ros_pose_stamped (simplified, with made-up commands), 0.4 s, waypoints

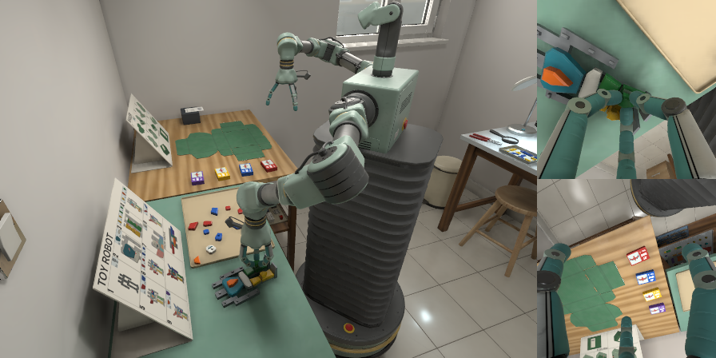R 441 -101 310, 0 0 -100, 0 100 0, 142, tips 0 -82 147, 71 41 147, -71 41 147. L 162 536 47, 1 1 -100, 58 -82 0, 12, tips 0 13 147, 13 -8 146, -12 -7 146. Base. Camera -230 1049 748, 47 -70 -54, -83 -55 -1
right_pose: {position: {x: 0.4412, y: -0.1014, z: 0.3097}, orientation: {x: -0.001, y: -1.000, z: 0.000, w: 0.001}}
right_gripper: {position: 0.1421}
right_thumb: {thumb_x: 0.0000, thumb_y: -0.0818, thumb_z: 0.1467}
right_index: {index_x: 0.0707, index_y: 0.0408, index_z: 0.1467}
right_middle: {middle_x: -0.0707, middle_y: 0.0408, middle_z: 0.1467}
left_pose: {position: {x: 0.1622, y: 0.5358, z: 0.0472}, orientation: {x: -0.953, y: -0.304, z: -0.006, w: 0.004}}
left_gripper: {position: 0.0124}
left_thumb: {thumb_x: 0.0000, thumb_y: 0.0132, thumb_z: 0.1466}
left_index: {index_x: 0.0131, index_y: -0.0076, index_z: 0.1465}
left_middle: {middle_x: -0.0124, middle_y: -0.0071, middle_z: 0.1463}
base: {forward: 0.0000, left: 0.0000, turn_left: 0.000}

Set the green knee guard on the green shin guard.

right_pose: {position: {x: 0.4410, y: -0.1015, z: 0.3098}, orientation: {x: -0.001, y: -1.000, z: 0.001, w: 0.002}}
left_pose: {position: {x: 0.1624, y: 0.5352, z: 0.0415}, orientation: {x: -0.953, y: -0.304, z: -0.006, w: 0.004}}
left_gripper: {position: 0.0000}
left_thumb: {thumb_x: 0.0000, thumb_y: 0.0093, thumb_z: 0.1445}
left_index: {index_x: 0.0076, index_y: -0.0037, index_z: 0.1436}
left_middle: {middle_x: -0.0070, middle_y: -0.0044, middle_z: 0.1436}
